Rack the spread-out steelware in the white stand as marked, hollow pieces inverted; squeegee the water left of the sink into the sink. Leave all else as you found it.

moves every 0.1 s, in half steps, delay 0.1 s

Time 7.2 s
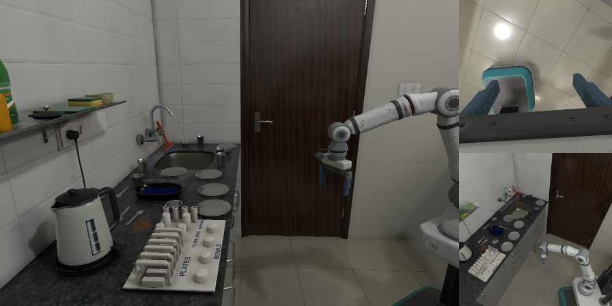C516 R609617515500600500452500588110e697530507

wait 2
R500498500
R500490500e500490500
R500476500e500476500
R500462500e500462500
R500452500e502456500
R500446500e504454499
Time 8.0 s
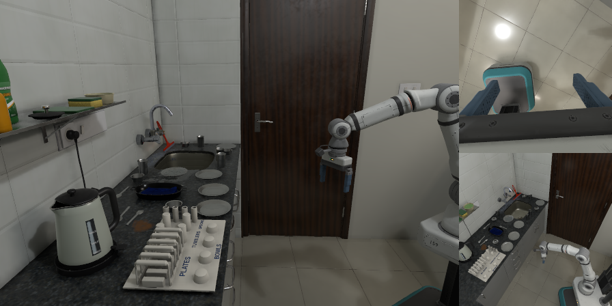C516 R609611515500600500452500588110e697523507

R500448500e502456500
R500456500e500458500
R500460500e500458500
R500460500e500458500
R500458500e500458500
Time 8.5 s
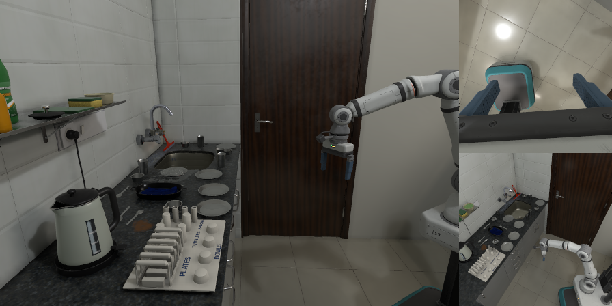C516 R609598515500600500452500588110e697511507

R500458500e500458500
R500460500e500458500
R500468500e498460500
R500482500e496472501
hold
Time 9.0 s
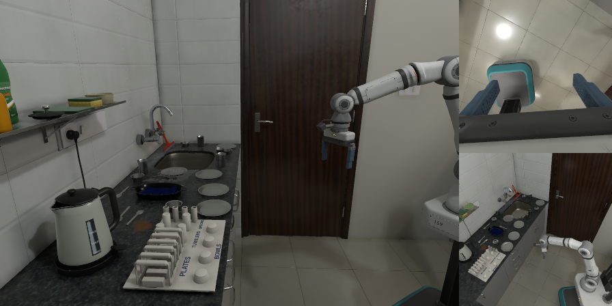C516 R609588515500600500452500588110e697501507

hold
hold
hold
hold
R501498498
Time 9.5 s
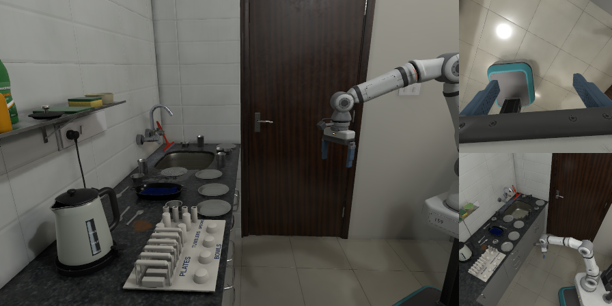C516 R609588515500600500452500588110e697501507

R504486491500502502500
R509468479499506506500
R517442459498510511500
R525418442499514515500
R528400429500516518500
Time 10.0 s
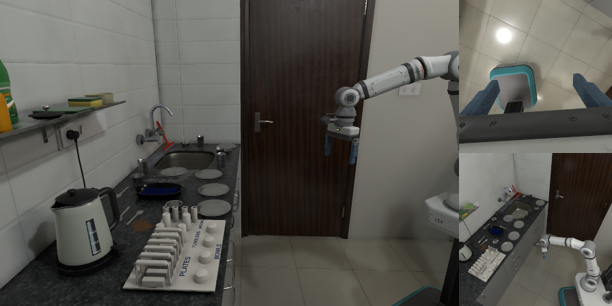C516 R612579509495600499457498590110e707497504

R531394425501518520500
R531392425499520521500
R531392425498520519500
R531392425498518519500
R529392423499518521500
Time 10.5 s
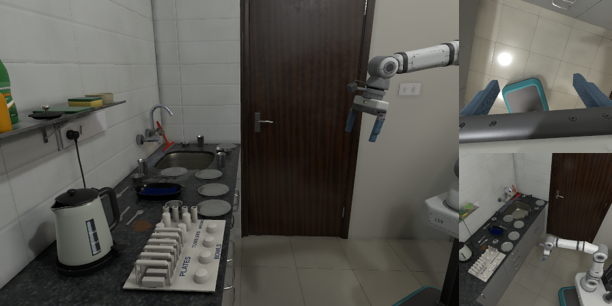C516 R620551489476597502475491596110e727493501

R529390425499518521500
R531392425498518519500
R531392425498518519500
R529392425498518519500
R529392425498520519500
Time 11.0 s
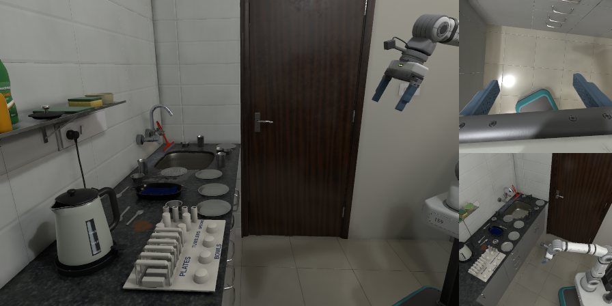C516 R628522469459591508494489599110e734492501

R531392425499520521500
R531392425501518520500
R530394427500518518500
R524410437500516516500
R518430448499512513500
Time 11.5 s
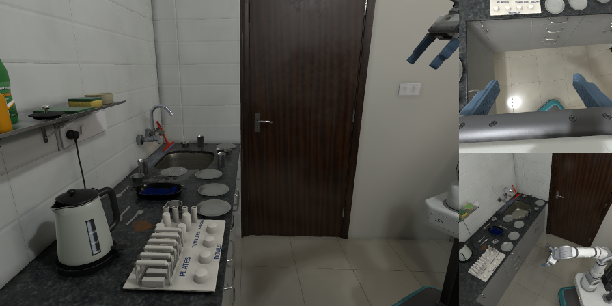C516 R637493449446582516513490599110e726493492

R512452466500508508500
R508472482501504506500
R502488491500502502500
hold
R498500500500500500500
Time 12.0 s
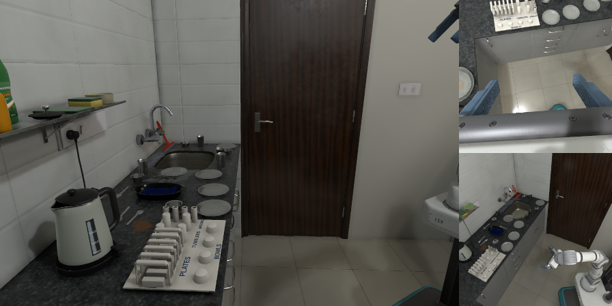C516 R640483443442579519519491598110e722495486

hold
R499502504
R498506517498504499500
R497512538495510497500
R495520571494516493500
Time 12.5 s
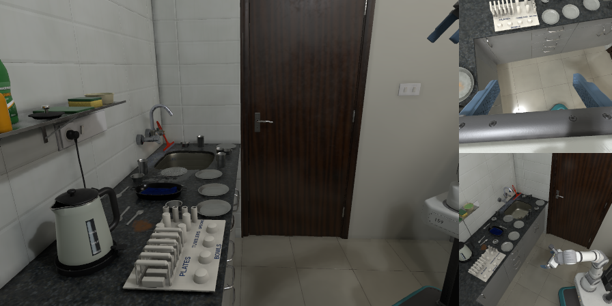C516 R639484445443580519521492597110e724494488

R494530600492522492500
R492536619490522492500
R494540627492522492500
R496542629492520492500
R496544629492520494500
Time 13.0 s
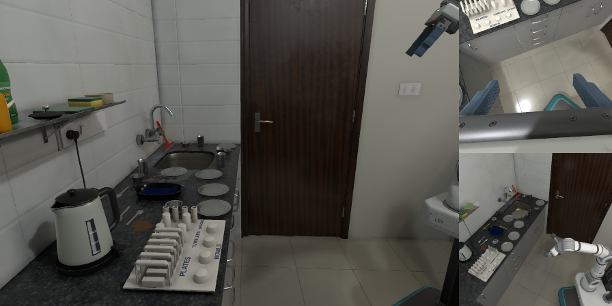C516 R637494474453585523539497592110e735492501

R499542630494518493500
R503542629494518493500
R505546629494518493500
R507546628495516495500
R510546627495516495500
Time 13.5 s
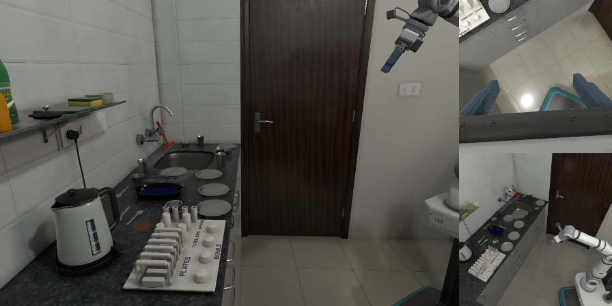C516 R638506508462589524554500584110e744493503

R515548628496516493500
R521550627496516493500
R524550624494518493500
R532552622494518493500
R536554621496516493500
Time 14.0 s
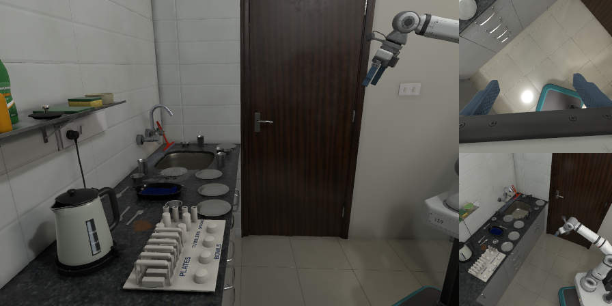C516 R643519541470593523566502575110e744493500

R543556619497516495500
R551556615495516495500
R561558609494516493500
R568558603494516491500
R577558595496518493500
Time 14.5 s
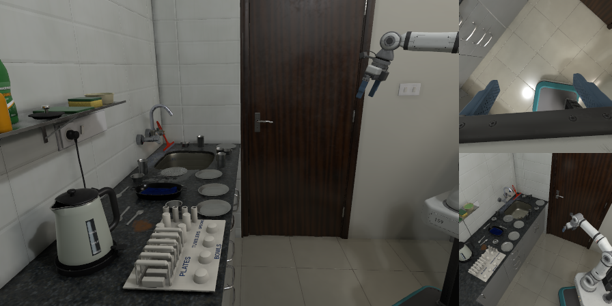C516 R656534571479595521576503564110e739492501

R587560588496518493500
R597560575494516493500
R602556564494516493500
R594548547496514493500
R580538534496510493500
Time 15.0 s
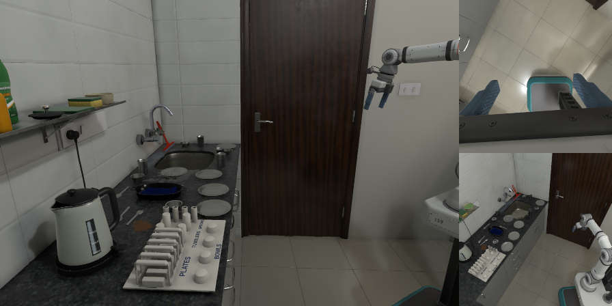C516 R681550592487597518586502552110e738492502

R557524521499506494500
R534514512499504496500
R515506504
hold
hold
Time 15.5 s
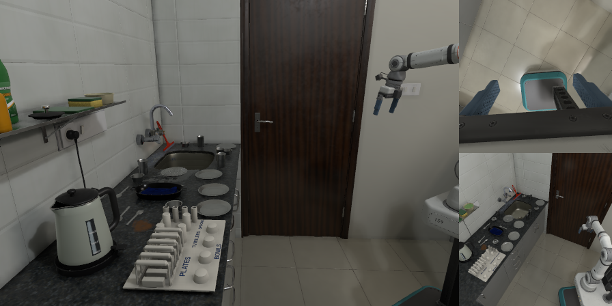C516 R692555596490598517588500548110e738492502

hold
hold
B501500497
B502500492
B504500484
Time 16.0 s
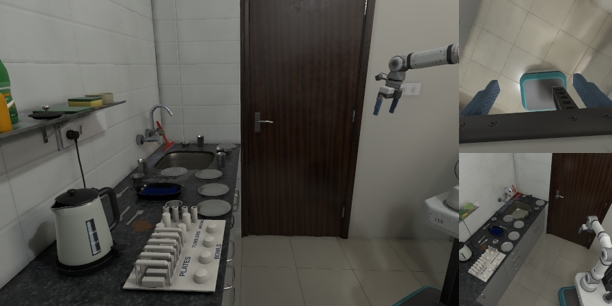C516 R692555596491598517588500548110e737492502

B506500475
B507500467
R500500500500502500500 B509500458
B511500450
R500500500 B512500442
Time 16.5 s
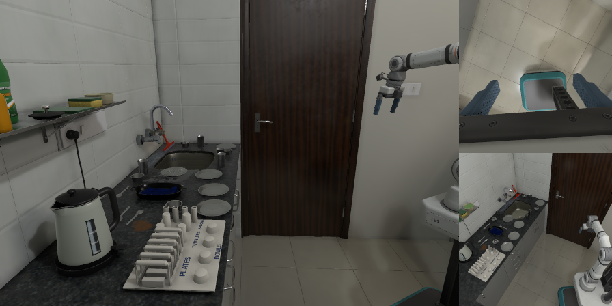C516 R694554598492598518591500541110e733492502

B513501435
B515500427
B516500420
B517501413
R504500499 B519501406
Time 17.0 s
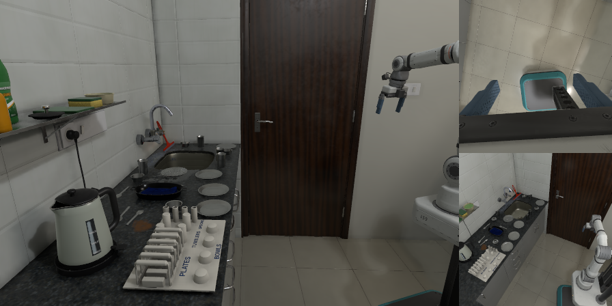C516 R703555604495598519597500525110e724492502

B520501399
B520502391
R504498499 B521501384
B524499376
B524501374
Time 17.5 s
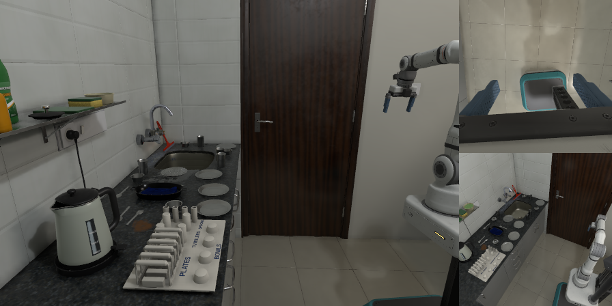C516 R718554609500598520600500500110e713492506

B523503372
R508496492 B527499368
B527500367
B524504370
B525500364
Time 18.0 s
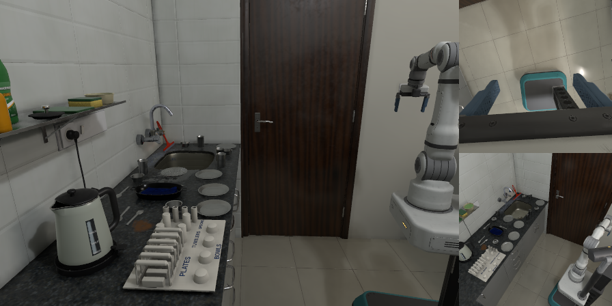C516 R737555611506598518595500470110e702492513

B527498366
B524504374
B524502368
B528497367
B524504378
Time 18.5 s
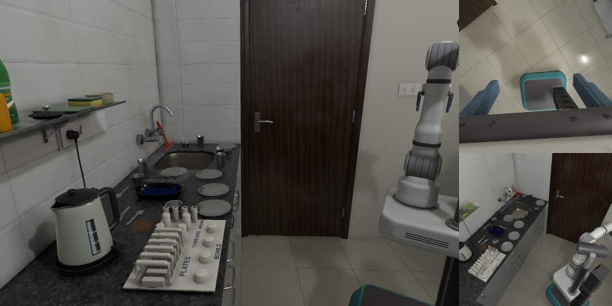C516 R760554605512598516580500440110e693492526

B522505376
B524499377
B521502381
B518506388
B520500394
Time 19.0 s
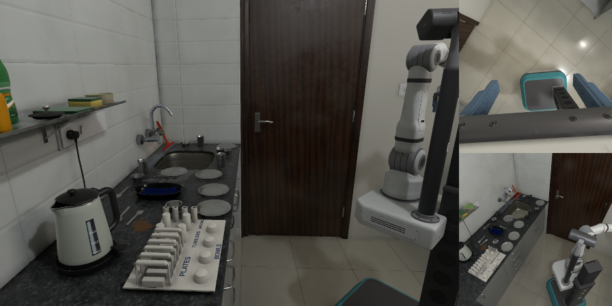C516 R776555593516598511559500419110e689492536

B520500399
B517505408
B518502410
R502502508 B517501413
R505506511 B514505423
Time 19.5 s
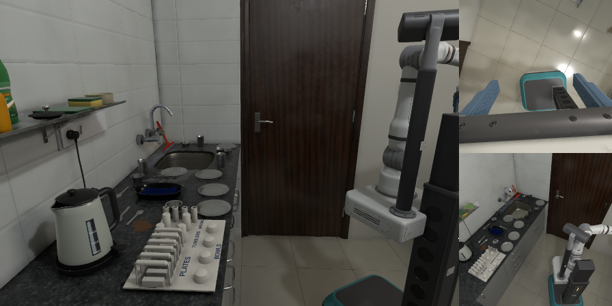C516 R787554582518598508538500408110e689492546

B514504429
B514502436
B511504444
R497498495 B509505450
B508504458
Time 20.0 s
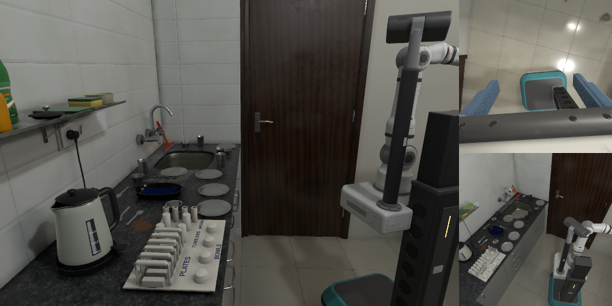C516 R791554571519598505524500403110e689492551

R504502507 B506504466
B504505475
R497498497 B504505484
R501502504 B504505492
B504505499
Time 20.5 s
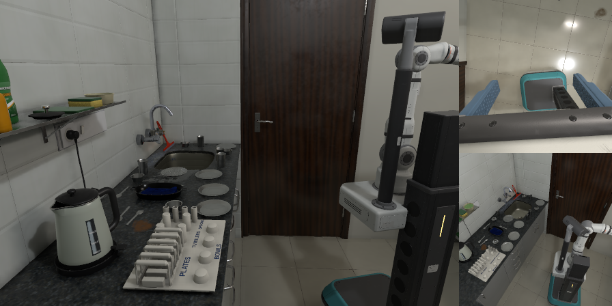C516 R793555568519598504518500402110e690492553

B505505505
B506505513
B508505522
R499500502500498500500 B510505530
R499500502 B511505535
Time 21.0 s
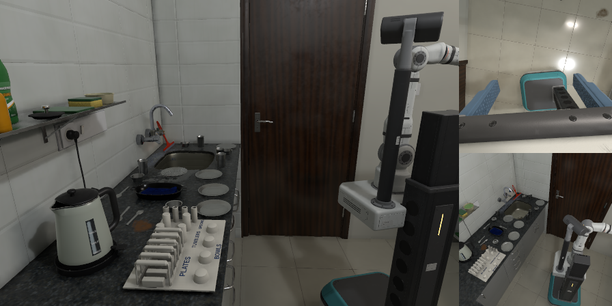C516 R791555574519598504521500402110e688492556

B512505538
B513505541
B515504545
B516504548
B517504553
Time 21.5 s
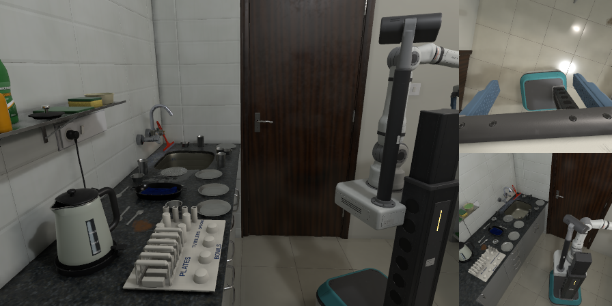C516 R784555593518598507534500406110e684492562

B518503558
B520503560
R500500502 B521503564
B521502569
B521502573
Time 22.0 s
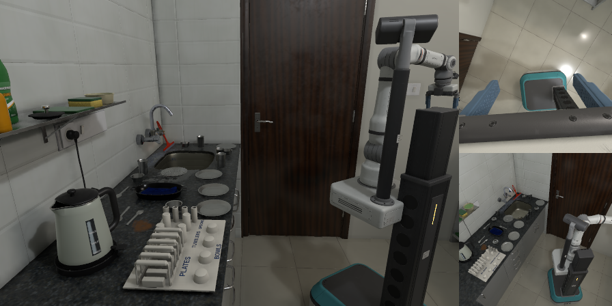C516 R769555619517598510551500414110e676492570

B523502577
B524502581
R496498501 B524500583
B524500591
B527502596
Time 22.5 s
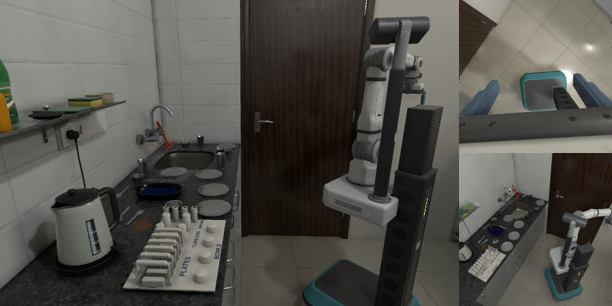C516 R745555646514598514569500428110e664492577

B527500597
B527498602
R507504502 B530502609
B529500610
B528498614
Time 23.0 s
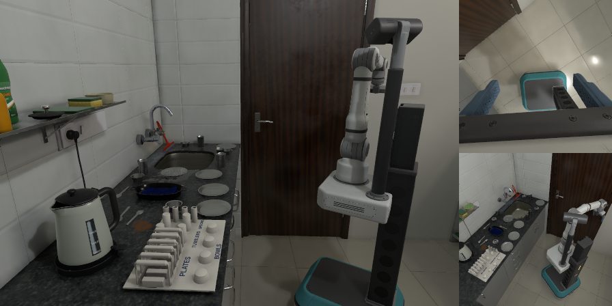C516 R706554669510598517586500449110e650492582

B530502621
R488496495 B531502623
B529497621
B532502628
B534504630
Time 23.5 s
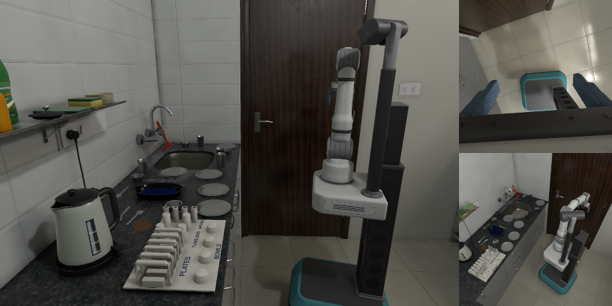C516 R663555685504598518598501479110e632492582

B532498623
R514506513 B533501632
B536505631
B532499622
B532499630
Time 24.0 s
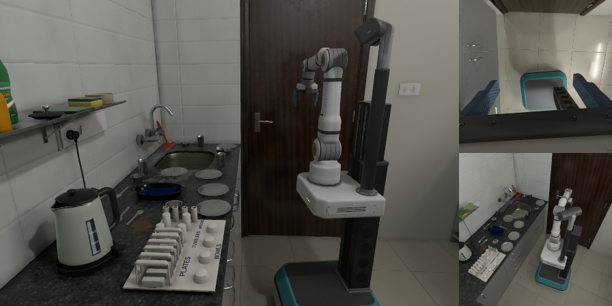C516 R608554680498598520599499511110e616492577

B535505628
B533501621
B531498626
B532504626
B531503622
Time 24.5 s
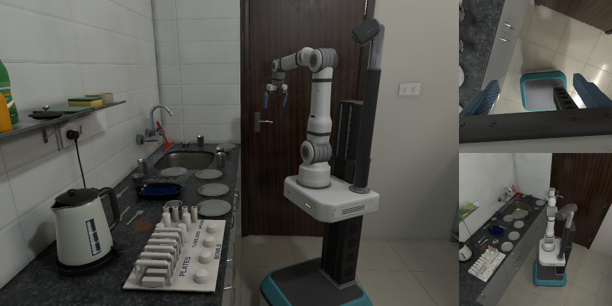C516 R561556665492598517590500544110e602492566

B529499621
B531505622
B531505618
B527499609
B527503612
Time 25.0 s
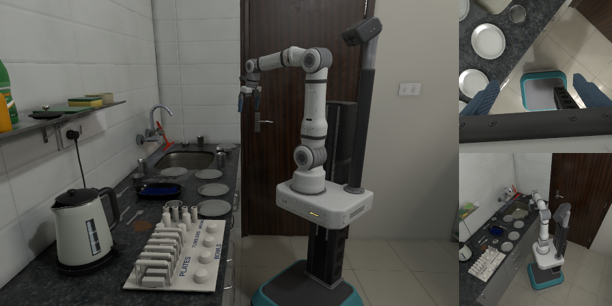C516 R524554631486598515573499569110e592492554

B528506608
B525501600
B525502602
B527506599
R508492482 B524502591
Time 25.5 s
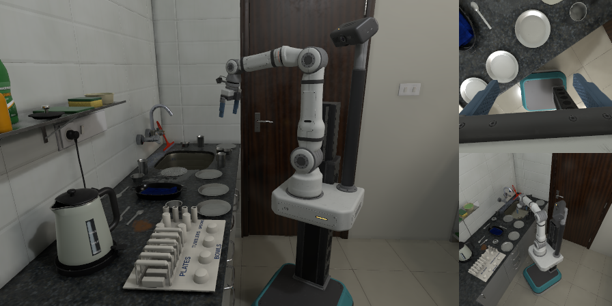C516 R500555597483598509551500586110e588492539

R498502511 B522501590
B523504586
B521503580
B518501577
B517503575
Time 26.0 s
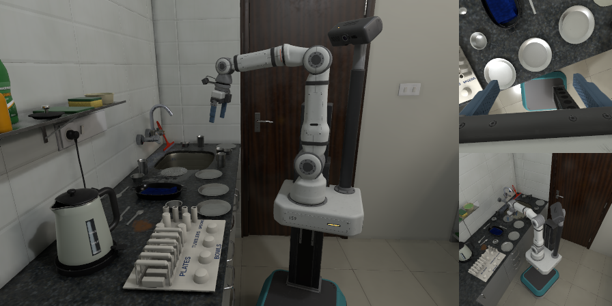C516 R489554565481598506531500595110e587492528

R505498495 B516503569
B514501564
B514502560
B513502555
B511501549
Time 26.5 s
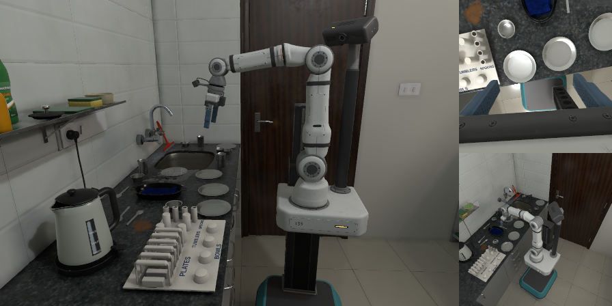C516 R486555540481598503515500599110e588492520

B509501544
B508501539
R503498497 B506501533
R499500504 B505500528
B504501522
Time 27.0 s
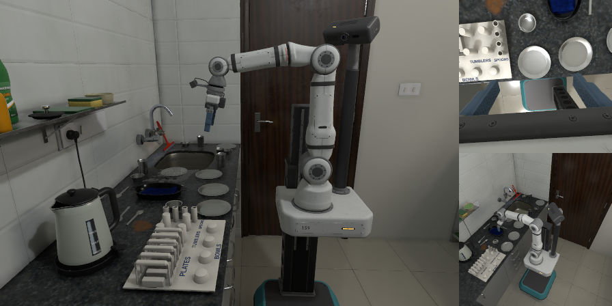C516 R485554526480598501505500600110e589492516

B502500517
hold
hold
hold
R500500498
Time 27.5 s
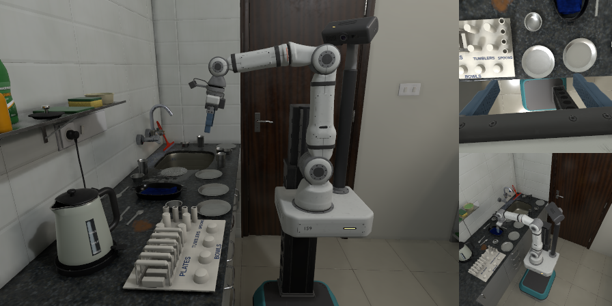C516 R486554523480598500502500600110e590492516

hold
hold
hold
R501514496502498500460 B500500500
R504532493504496499460
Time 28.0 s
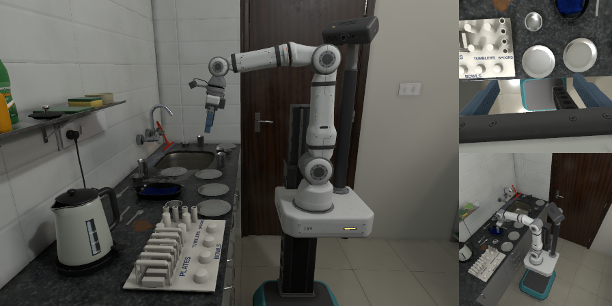C516 R485555523480598501502500600110e589492516

R506558484507494496460
R511582477511492495460
R512602472513490493460
R513612470515488492460
R513618470515488494460
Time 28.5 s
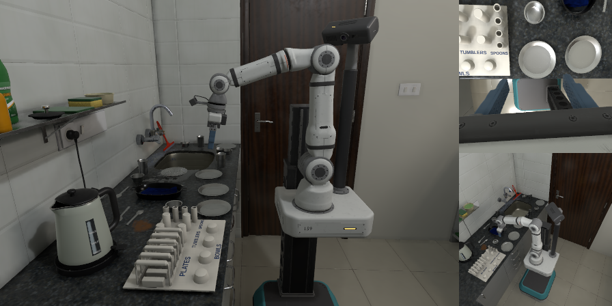C516 R488575517485598508495491599071e585492516

R515618470515488494460
R515618470515486492466
R513616468515486492500
R513616468515488492500
R514610472515490494500
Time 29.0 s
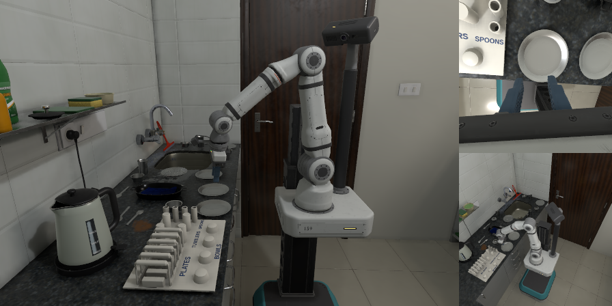C516 R492607509489597521482477596026e568495511

R513594476511490495500
R509574479509492496500
R507550486505494497500
R504530491503496497500
R501512498
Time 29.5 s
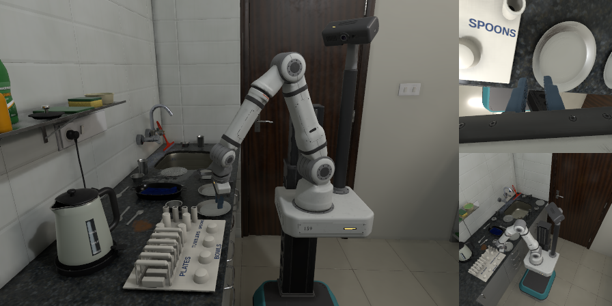C516 R494628504491595529474469592024e554499504

hold
R500500500
hold
R500502502
R494514508
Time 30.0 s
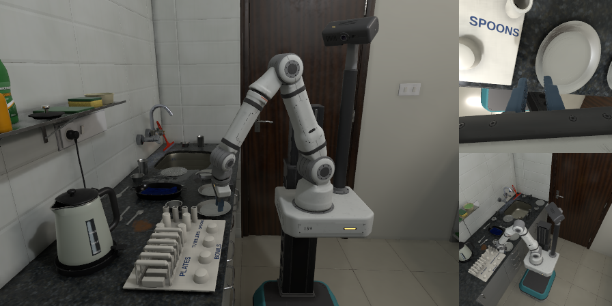C516 R494629504492595530473469591024e553500504

R489530515
R488544517
R494548516499500502500
R497538511
R498524509500500500500
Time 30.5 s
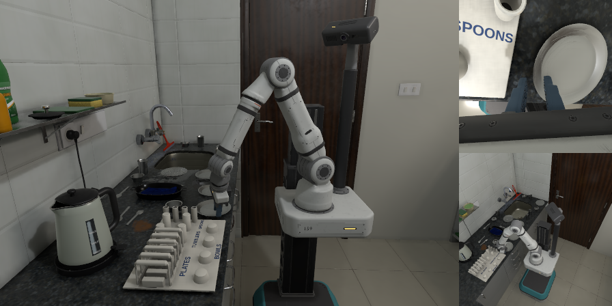C516 R492638507491595529474469591024e544504504

R499514506
R499512504
hold
hold
hold
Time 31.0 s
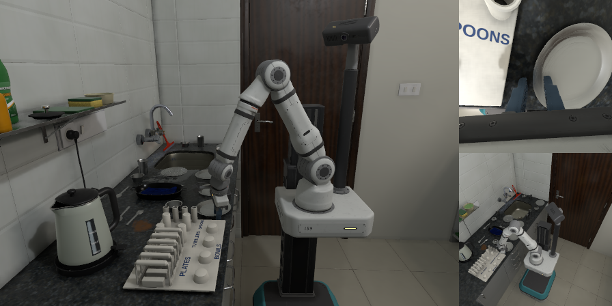C516 R492640508491595529474470592024e543505504

R499510502502500501496
hold
hold
R498508507502500500496
hold
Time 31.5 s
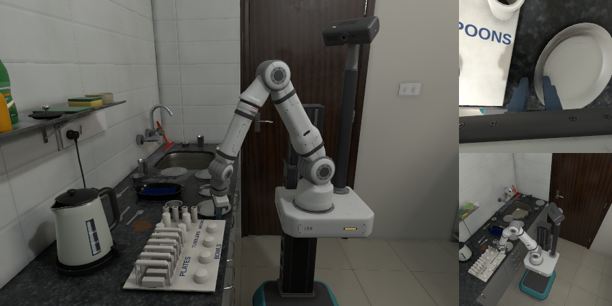C516 R492641508491595529474470592016e542505503

R497508505502500501496
hold
R499506502500500500497
hold
R499506502500500500497
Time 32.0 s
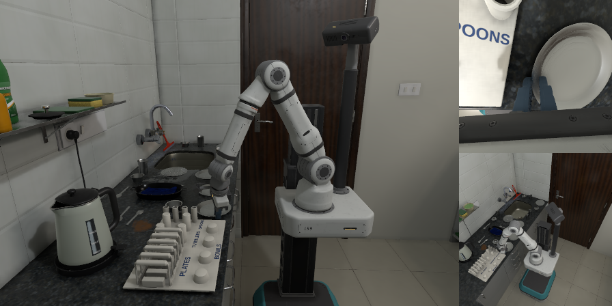C516 R492641508491595529474470592010e542505504

hold
hold
R500506502500500500500
hold
hold
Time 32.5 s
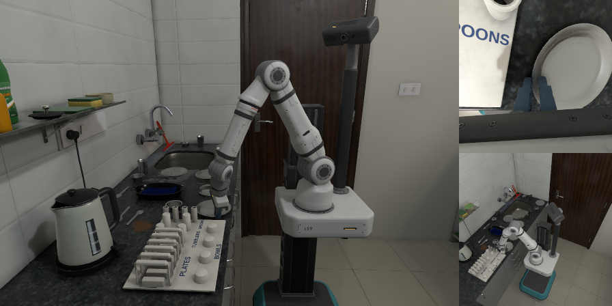C516 R492641508491595530474469591010e542505503

R500496502
R500484502
R500464500
R500450500
R500444500498500500497
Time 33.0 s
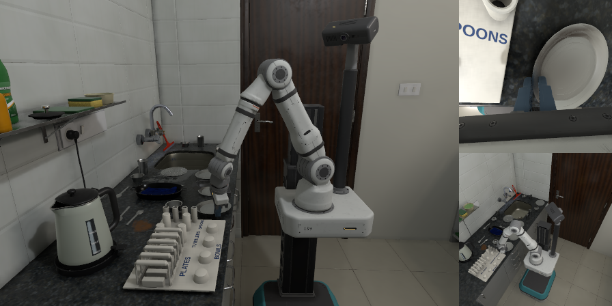C516 R492636509491595530474469591008e548502505

R500444500
R500442500
R500442498
R498438492496500499500
R494432483492502500497
